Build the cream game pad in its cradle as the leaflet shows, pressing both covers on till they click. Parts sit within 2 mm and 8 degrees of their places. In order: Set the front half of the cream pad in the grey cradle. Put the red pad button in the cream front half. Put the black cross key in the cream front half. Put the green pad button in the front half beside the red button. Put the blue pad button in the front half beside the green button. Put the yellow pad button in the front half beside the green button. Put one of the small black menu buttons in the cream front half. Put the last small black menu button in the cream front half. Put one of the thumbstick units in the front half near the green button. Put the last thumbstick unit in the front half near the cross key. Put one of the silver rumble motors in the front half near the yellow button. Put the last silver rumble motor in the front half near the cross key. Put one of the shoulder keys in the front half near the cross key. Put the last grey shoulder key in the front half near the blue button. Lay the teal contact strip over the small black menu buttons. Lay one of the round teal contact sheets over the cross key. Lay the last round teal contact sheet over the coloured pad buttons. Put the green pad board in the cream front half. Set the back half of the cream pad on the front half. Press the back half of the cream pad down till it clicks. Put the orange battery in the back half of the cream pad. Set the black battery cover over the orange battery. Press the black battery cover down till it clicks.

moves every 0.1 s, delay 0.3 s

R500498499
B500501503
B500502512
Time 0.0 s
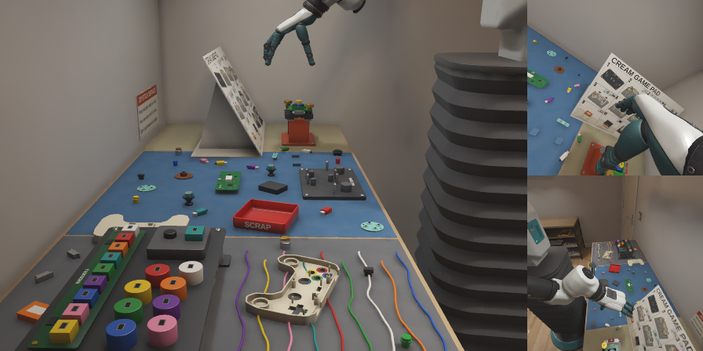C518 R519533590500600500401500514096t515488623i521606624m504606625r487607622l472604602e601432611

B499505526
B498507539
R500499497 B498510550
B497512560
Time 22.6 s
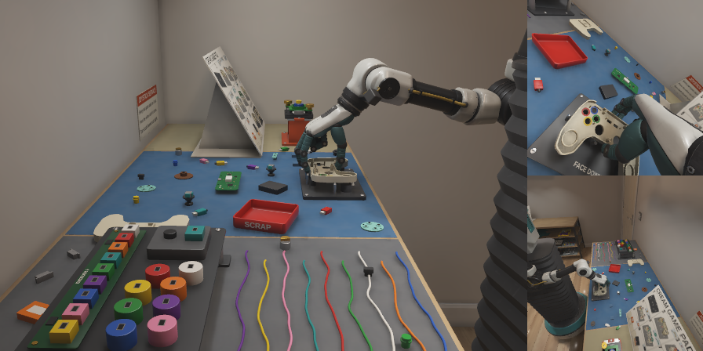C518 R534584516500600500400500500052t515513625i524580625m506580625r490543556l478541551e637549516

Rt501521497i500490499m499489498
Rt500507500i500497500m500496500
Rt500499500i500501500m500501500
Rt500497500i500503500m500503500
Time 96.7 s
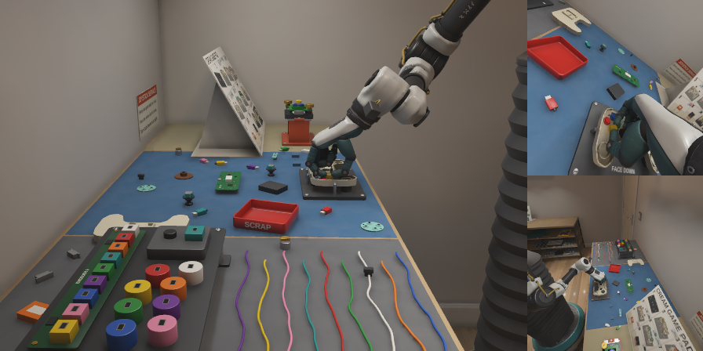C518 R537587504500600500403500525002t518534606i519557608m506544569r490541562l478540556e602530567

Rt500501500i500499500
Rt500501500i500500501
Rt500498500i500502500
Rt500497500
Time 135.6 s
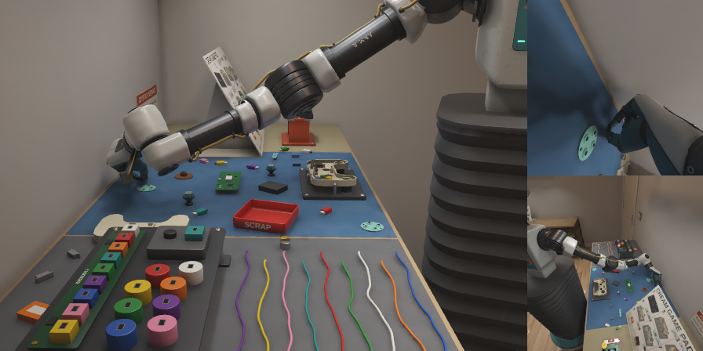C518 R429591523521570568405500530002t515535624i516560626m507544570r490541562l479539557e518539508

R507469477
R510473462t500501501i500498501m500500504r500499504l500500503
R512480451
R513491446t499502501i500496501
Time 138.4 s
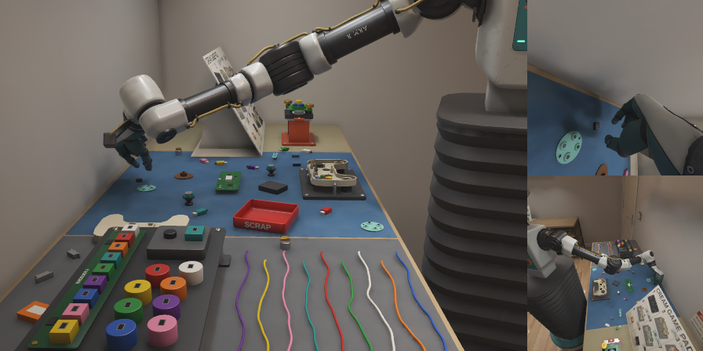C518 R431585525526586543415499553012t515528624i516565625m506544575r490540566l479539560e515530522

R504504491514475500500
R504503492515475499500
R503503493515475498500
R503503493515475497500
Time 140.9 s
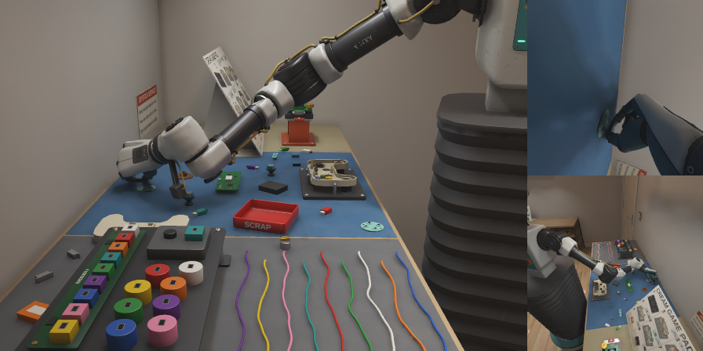C518 R430592520485558580402500482003t515535625i516560626m507544571r490540563l479539557e523537532

R501497500
hold
R502496500
hold
R501495500
R501494500
R501492500
R501490500
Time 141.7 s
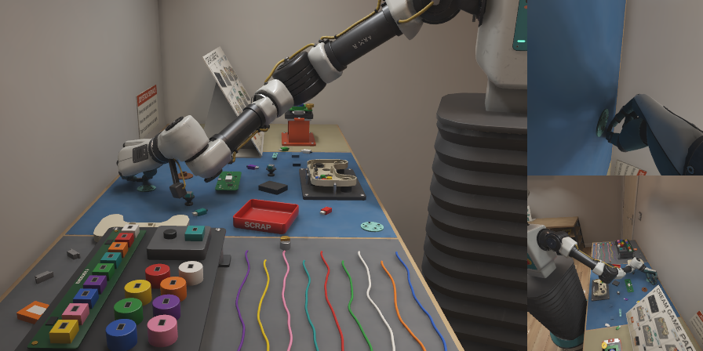C518 R431592520485558580402500482003t515535625i516560626m507544571r490540563l479539557e523537532

R501488499
R501489499
R501490500
R502493500
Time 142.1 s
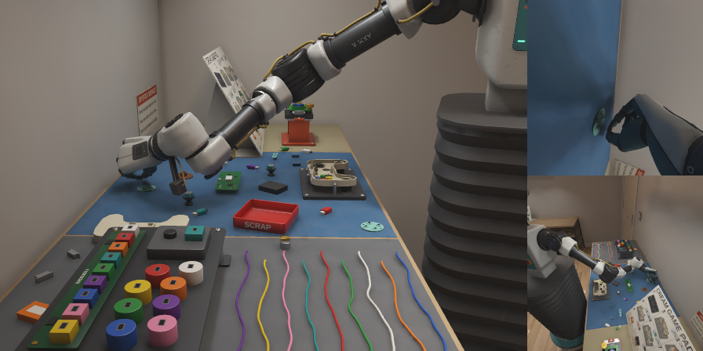C518 R430590520485558580402500482003t515535625i516560626m507544571r490540563l479539557e522535534

R502494500
R501495500
hold
hold
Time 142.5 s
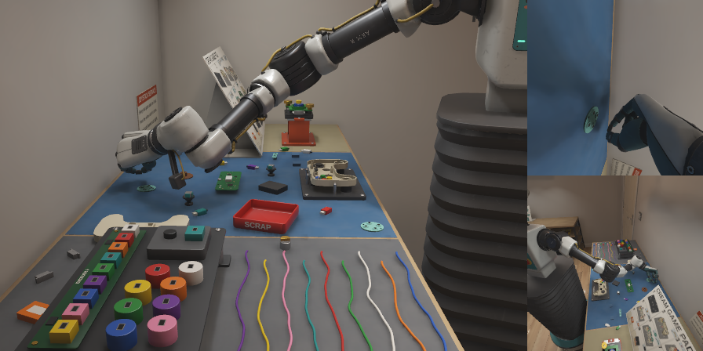C518 R430587520485558580402500482003t515535625i516560626m507544571r490540563l479539557e521531535

hold
R502498500
R502496499
R504488496
R509478489
R519477476
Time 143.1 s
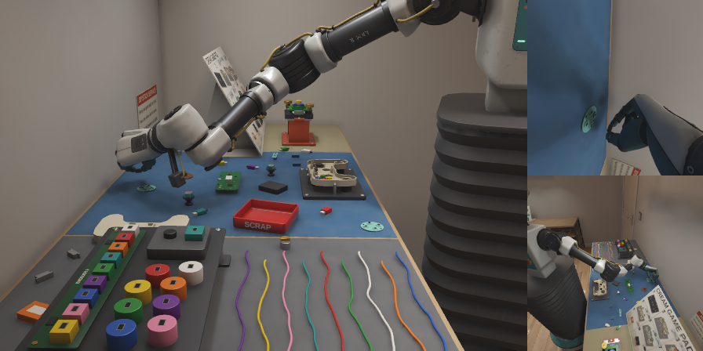C518 R430586520485558580402500482003t515535625i516560626m507544571r490540563l479539557e520530535

R529482463
R534490454
R535494451
R536498450
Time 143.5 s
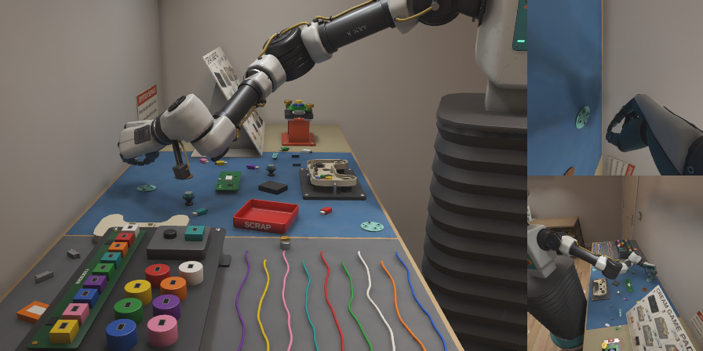C518 R435580514485558580402500482003t515535625i516560626m507544571r490540563l479539557e517524537

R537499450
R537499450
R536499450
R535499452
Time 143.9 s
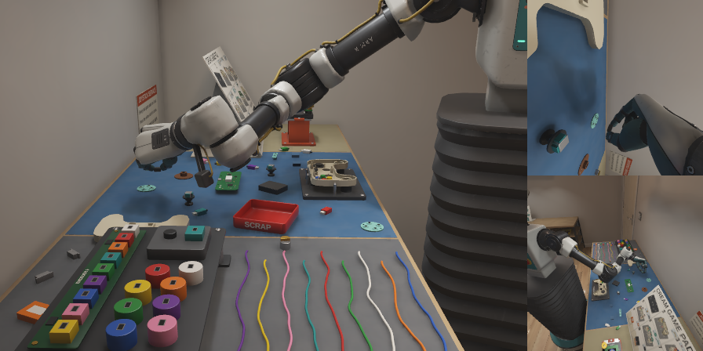C518 R448578495485558580402500482003t515535625i516560626m507544571r490540563l479539557e524540528

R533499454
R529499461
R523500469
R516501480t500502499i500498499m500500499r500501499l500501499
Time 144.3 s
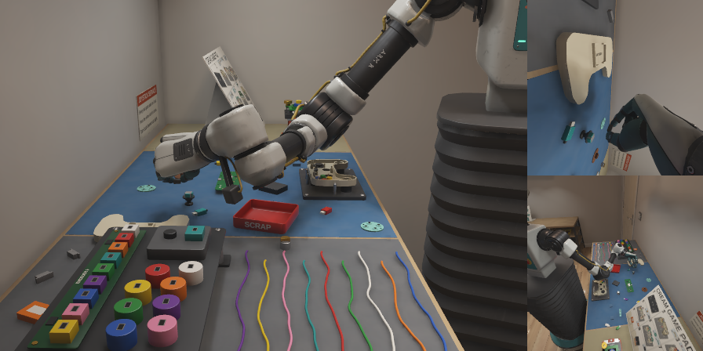C518 R461578476485558580402500482003t515535625i516560626m507544571r490540563l479539557e534557510

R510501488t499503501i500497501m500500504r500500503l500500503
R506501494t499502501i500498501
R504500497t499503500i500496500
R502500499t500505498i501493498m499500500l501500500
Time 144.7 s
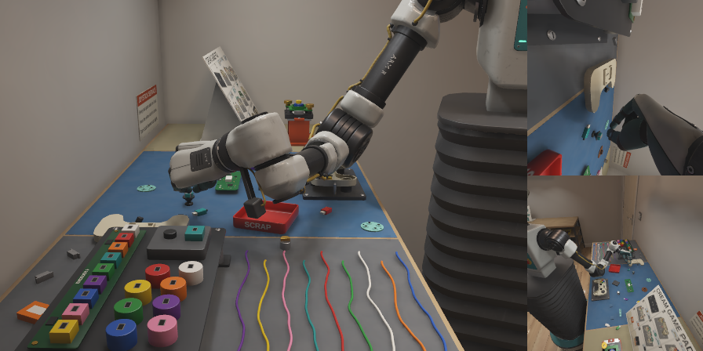C518 R469579464485558580402500482000t516540624i516554625m507544570r490541562l478540556e542562496

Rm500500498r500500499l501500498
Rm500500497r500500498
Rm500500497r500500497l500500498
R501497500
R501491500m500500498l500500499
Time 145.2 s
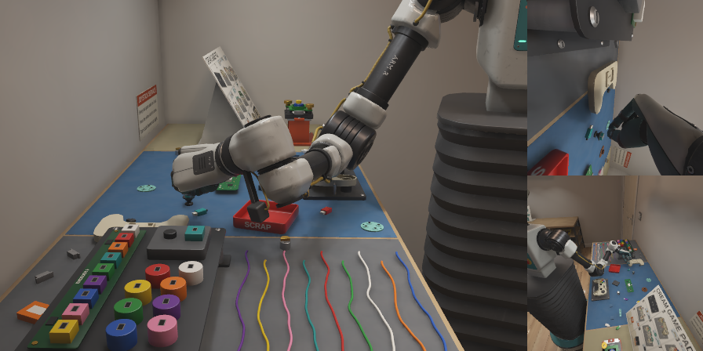C518 R470580463485558580402500482000t515540625i517552626m506544574r490540566l479539559e544563494

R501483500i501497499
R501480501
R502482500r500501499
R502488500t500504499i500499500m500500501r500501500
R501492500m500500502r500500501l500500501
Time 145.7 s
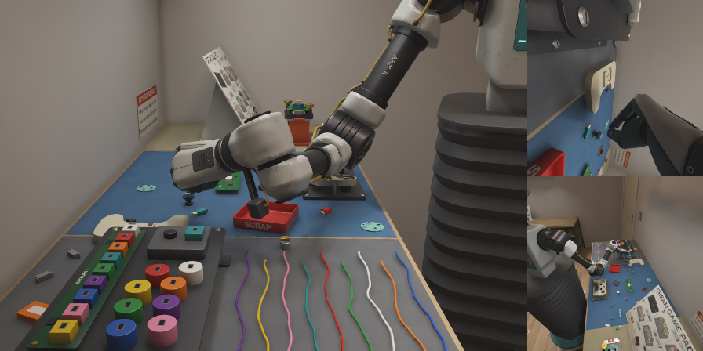C518 R470577463485558580402500482000t515540625i517551626m506544570r490540563l479539557e543563494

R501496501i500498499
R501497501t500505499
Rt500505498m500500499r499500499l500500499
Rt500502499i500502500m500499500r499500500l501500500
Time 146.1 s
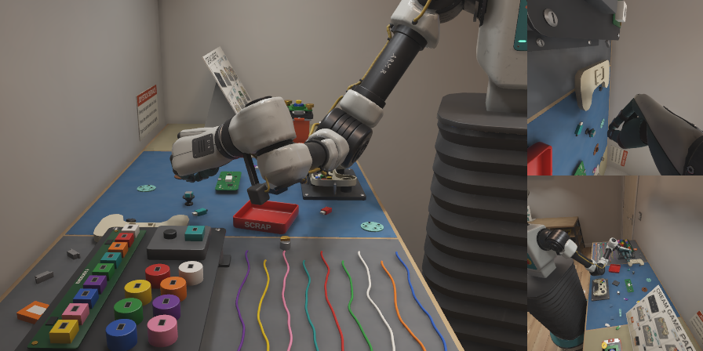C518 R470572463485558580402500482000t515540625i517551626m506544570r491541563l479539557e542562494

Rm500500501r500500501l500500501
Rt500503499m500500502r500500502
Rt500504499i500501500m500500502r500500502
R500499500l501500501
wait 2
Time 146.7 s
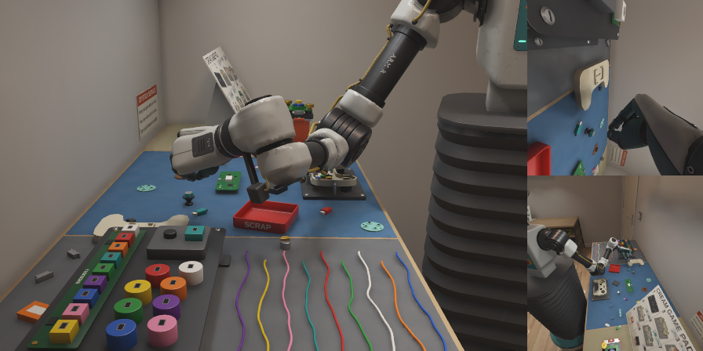C518 R470572463485558580402500482000t514539625i517550625m506544572r490540564l478539558e542562494

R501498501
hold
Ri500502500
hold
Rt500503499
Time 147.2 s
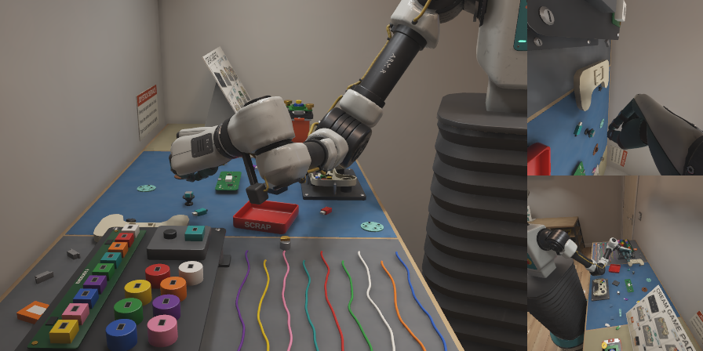C518 R470572463485558580402500482000t514539625i517550625m506543573r490540565l479539559e542562494

hold
Rt500502499i499504501
Rt500490502i498518504
Rt500475503i498538503m500500501
Rt501459501i499548499r500500501
Rt501462498l500500501
Rt500471495
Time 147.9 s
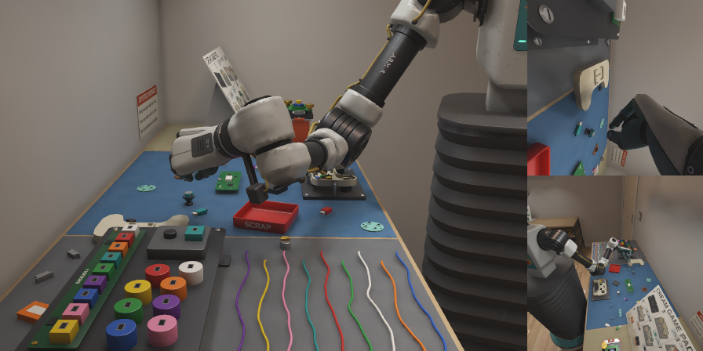C518 R470572463485558580402500482002t514534626i516559627m506543573r490540565l479539559e541562494

Rt500485496i500510497
hold
hold
R491502500494505503500i500501500
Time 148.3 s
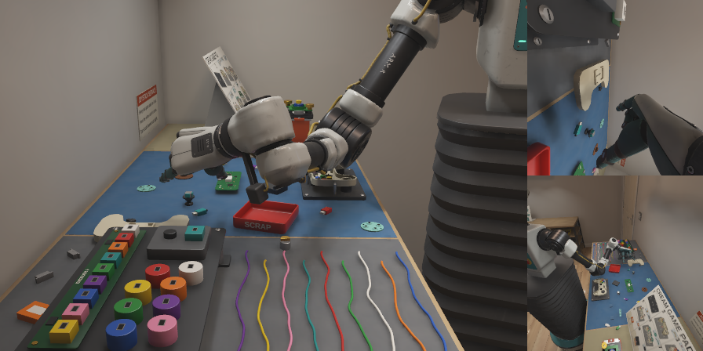C518 R470572463485558580402500482066t515491624i516602625m506543574r490540566l479539560e541562494

R481505500488510506500t500501500i500499500
R474507501482515509500
R474507501478518510500
R476506501476519509500
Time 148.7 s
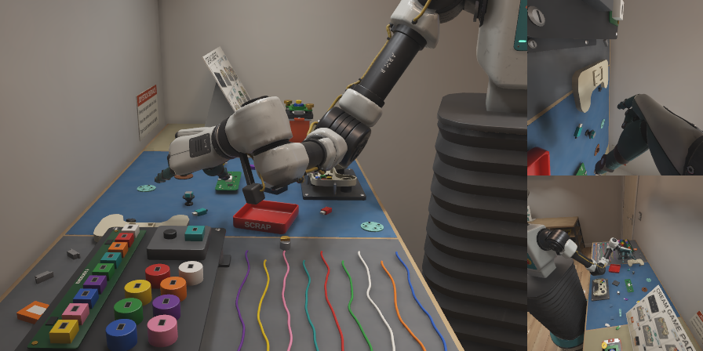C518 R468573463487561578401497486073t515487623i516606624m506543574r490540566l479539560e541561494

R477505501474519508500
R479505502473518507500
R479506503473517506500
R479507504472516504500
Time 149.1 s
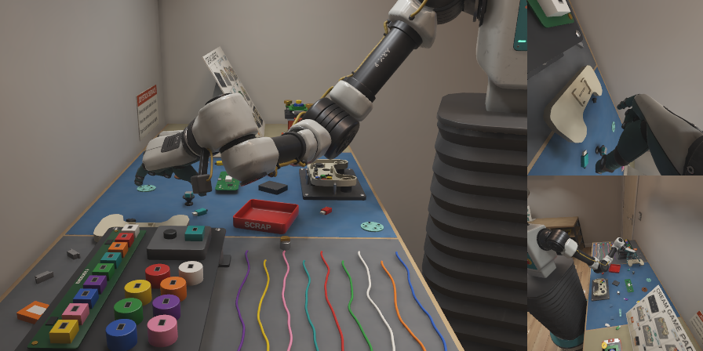C518 R458577463495580560402485512071t515488623i516605624m506543574r490540566l479539560e535556492

R478509504472515503500
R478512504473513502500
R480515503476510501500
R486514502484507501500
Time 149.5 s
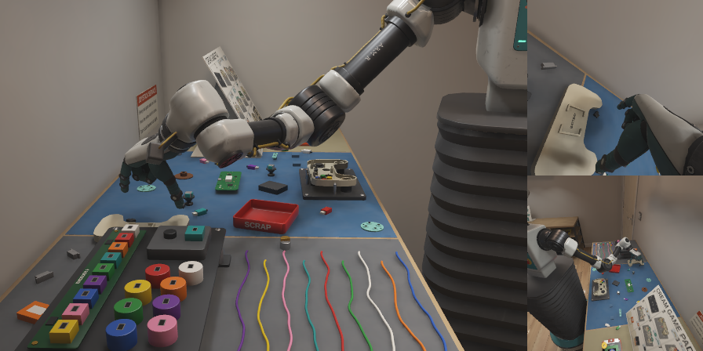C518 R449582463500596528409488539071t515488623i516605624m506543574r490540566l479539560e528551497

R494511501492503500500t500510502i499490502
R499506500t500516500i499481497
R501502500t500516497i500483496
Rt500513491i500486486
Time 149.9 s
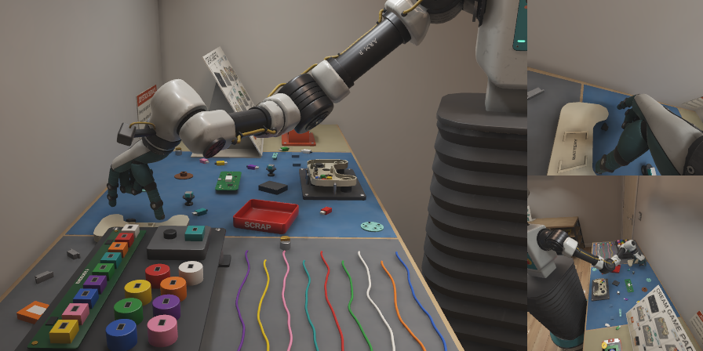C518 R442587463500600502414499551071t515488623i516605623m506543574r490540566l479539560e523546505

Rt501513484i501489486
Rt501510486i501490489
Rt501511491i502490496
Rt501510497i501491499
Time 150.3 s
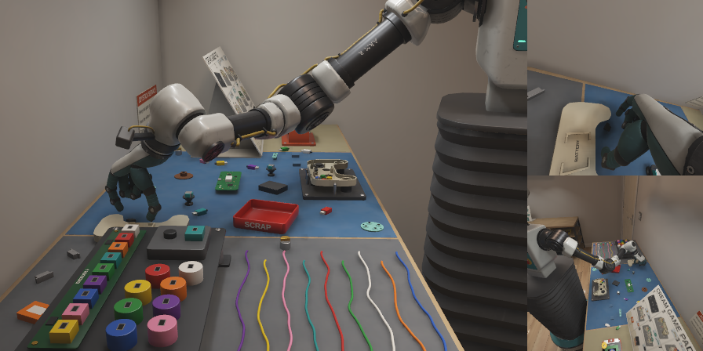C518 R442589462500600500415500552039t515509618i515581615m506543574r490540566l479539560e524546505

Rt501512499i501495500
Ri501495500
Rt499498500i500497499
Rt500502498i502489496m500500498r500500498l500500498
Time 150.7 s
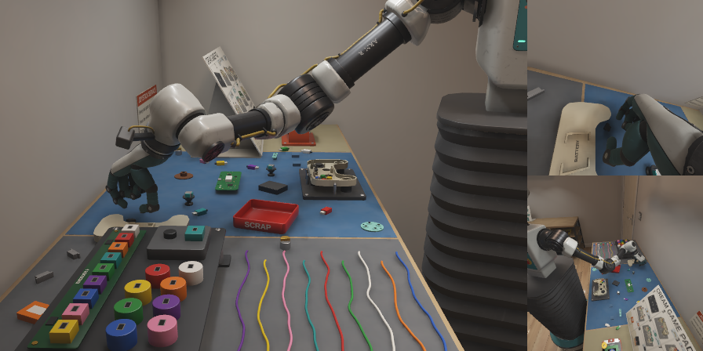C518 R442589462500600500414500552019t517522607i517569608m506543574r490540566l479539560e524546505

Rt500499500i500498500m500501500r500499500l501500500
Rt501502500m500500501r500500501l501500500
Rt501502500i500500501m500500501r500500501l500500501
Rt501510497i502491496m500500498r500501498l500500498
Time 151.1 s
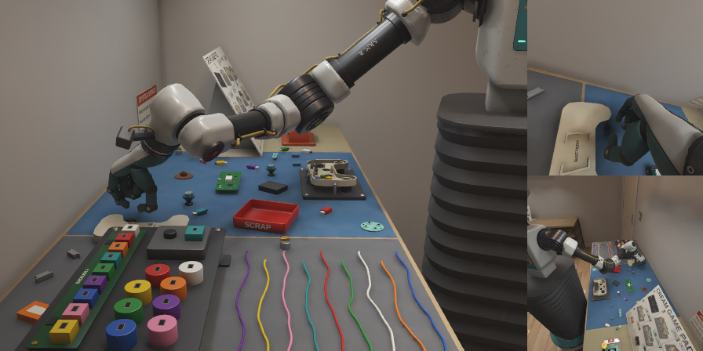C518 R442589462500600500414500552013t517526606i518564607m506543574r490540566l479539559e524546505

Rt500501500i500501500m499500500r500500499l499500500
Rm500500501r500500501l500500501
Rr500500501l500500501
hold
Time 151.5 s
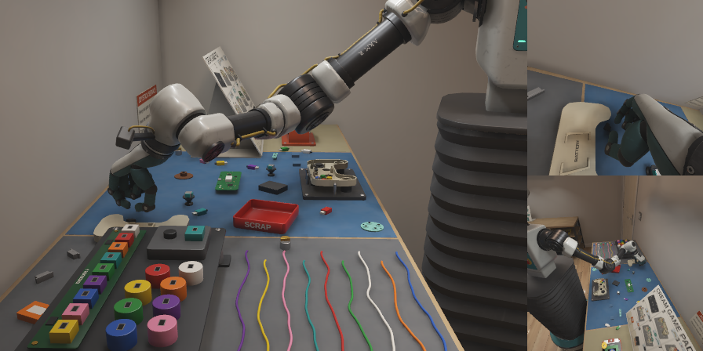C518 R442589462500600500414500552003t518533605i519558605m506544573r490540565l479539559e524546505

R499500500500504501500
R496504499500509501500
R496508498500510501500
R499509498501507500500
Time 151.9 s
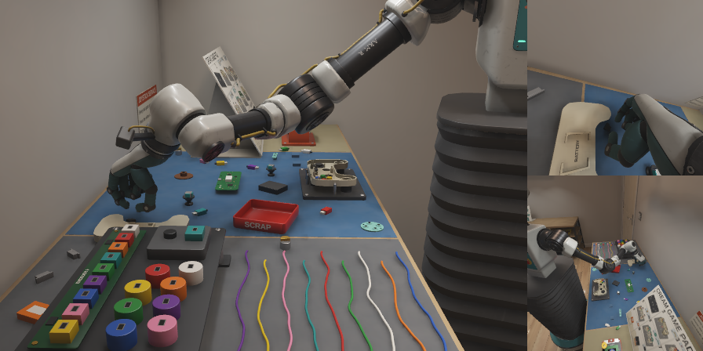C518 R442589462500600500415500552009t517529606i518564607m506543574r490540566l478539560e524546505

R501508499
R502506500
R501503501
R501501501
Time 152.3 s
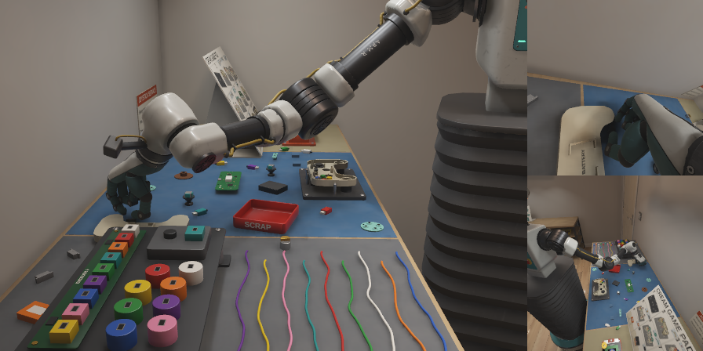C518 R440593462500600501421500561010t518529606i518564607m506543574r490540566l478539560e525547498

hold
hold
Rt500505500i500495500
hold
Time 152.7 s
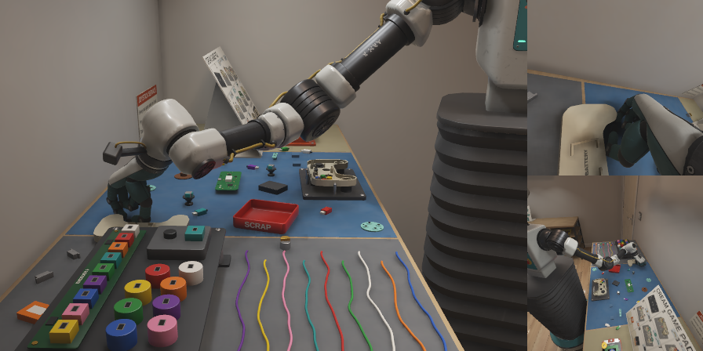C518 R440595462500600501421499561010t518529606i518564607m506543574r490540566l478539560e525548496

hold
Ri501495500
Rt500501500
Rt500498500i500499500
Rt500499499i500500499m500500498r500500498l501500499
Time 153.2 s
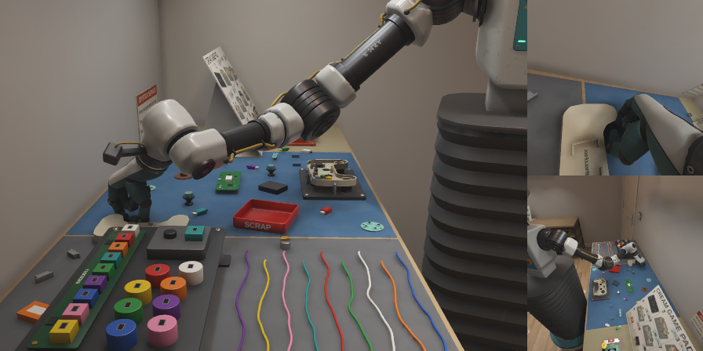C518 R440595462500600501421499561003t518534606i518560608m506543574r490540566l478539560e525548496

Rt500502499i500498499m500500497r500500497l501500498
Rm500500497l501500497
R502497500m500500497r500500498
R502496501l500501499
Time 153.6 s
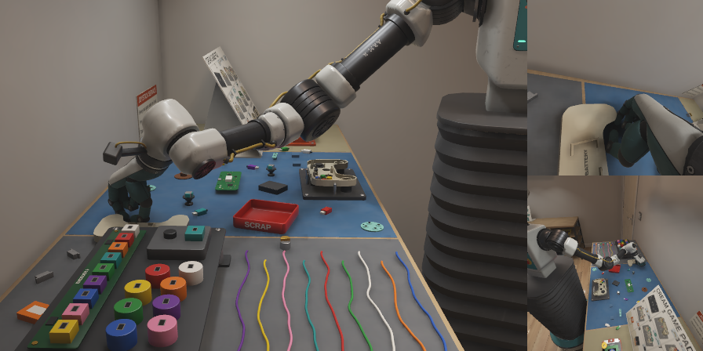C518 R440595462500600501421499561003t517532606i518558608m506543574r490540566l479539559e525548496

R501495501
R501493501r500501499
R501490500
R502487500
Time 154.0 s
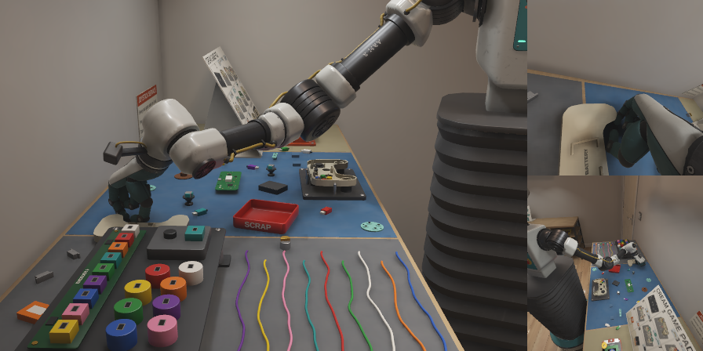C518 R440594462500600501421499561003t517533606i518558608m506544570r490540563l479539556e525548496

R501487501
R501489501
R501492501
R502494500
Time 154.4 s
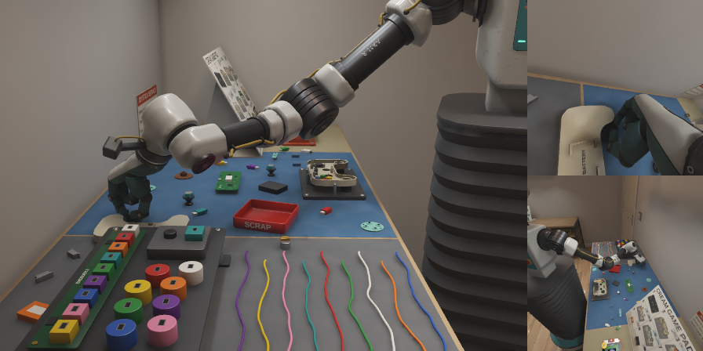C518 R440592462500600501421499561002t517533606i518558608m506544570r490541562l479540556e525547497

hold
hold
hold
R501495500
